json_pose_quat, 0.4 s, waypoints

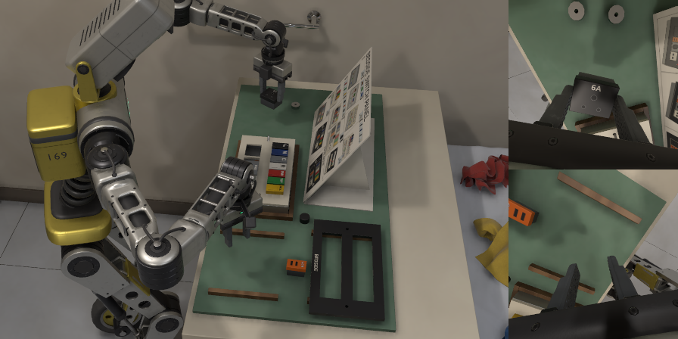R 319 -300 131, 0 0 -100, -94 -34 0, 40. L 549 251 130, 0 0 -100, 62 -79 0, 55. Base. Camera 99 -1337 1311, 18 72 -67, 97 -24 1
{"right": {"position": [0.319, -0.300, 0.131], "rotation": [0.001, 0.819, -0.573, 0.000], "gripper": 0.040}, "left": {"position": [0.549, 0.251, 0.130], "rotation": [0.002, -0.945, -0.327, -0.001], "gripper": 0.055}, "base": [0.000, 0.000, 0.000]}

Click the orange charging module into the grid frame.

{"right": {"rotation": [0.001, 0.820, -0.572, 0.001]}, "left": {"position": [0.499, 0.166, 0.137], "rotation": [0.001, -1.000, -0.028, 0.001], "gripper": 0.045}}
